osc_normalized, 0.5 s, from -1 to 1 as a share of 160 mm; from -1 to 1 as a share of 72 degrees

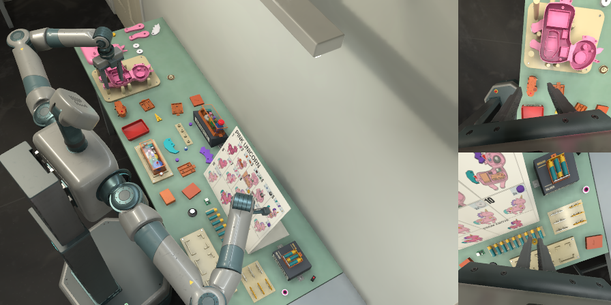R 333 -507 925, 0 -1 -100, -71 -71 1, 15. L 438 432 968, 0 0 -100, 100 0 0, 68. Base. Camera -199 -928 2421, 42 40 -81, 72 -69 4

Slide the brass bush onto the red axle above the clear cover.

[0.327, 0.677, 0.012, 0.000, 0.000, 0.000, 0.99, 0.000, 0.000, 0.000, 0.000, 0.000, 0.000, -0.06, 0.000, 0.000, 0.000]
